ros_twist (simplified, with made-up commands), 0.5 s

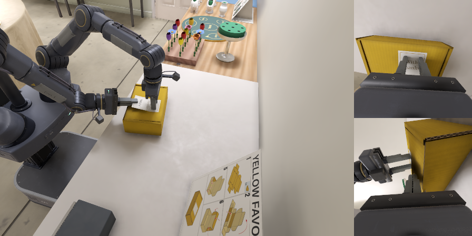R 530 82 92, 83 52 -20, -21 -4 -98, 0. L 612 99 89, 0 0 -100, 19 -98 0, 30. Base. Camera 840 -496 686, -14 67 -73, 96 26 6

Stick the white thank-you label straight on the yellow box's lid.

right_twist: {linear: {x: 0.000, y: 0.000, z: 0.000}, angular: {x: -0.01, y: -0.01, z: 0.00}}
right_gripper: {position: 0.009}
left_twist: {linear: {x: 0.000, y: 0.000, z: -0.001}, angular: {x: 0.00, y: 0.00, z: 0.00}}
left_gripper: {position: 0.030}
cmd_vel: {linear: {x: 0.000, y: 0.000}, angular: {z: 0.000}}
